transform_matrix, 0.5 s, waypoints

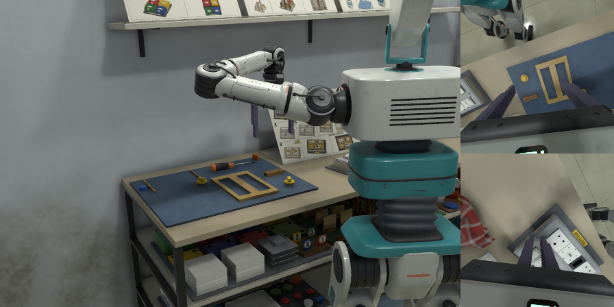R 590 -174 65, 0 1 -100, -96 29 0, 18. L 331 330 225, 0 0 -100, -26 96 0, 120. Base. Camera -1156 515 634, 95 -2 -31, -3 -100 -4
right matrix: -0.293 -0.956 0.000 0.590 -0.956 0.293 0.005 -0.174 -0.005 0.001 -1.000 0.065; gripper: 0.018
left matrix: -0.964 -0.265 -0.003 0.331 -0.265 0.964 0.002 0.330 0.002 0.002 -1.000 0.225; gripper: 0.120
base: 0.000 0.000 0.000

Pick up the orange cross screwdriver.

right matrix: 0.115 -0.993 -0.003 0.560 -0.993 -0.115 0.003 -0.202 -0.004 0.002 -1.000 0.158; gripper: 0.013
left matrix: -0.793 -0.609 0.000 0.350 -0.609 0.793 0.005 0.341 -0.004 0.004 -1.000 0.115; gripper: 0.044
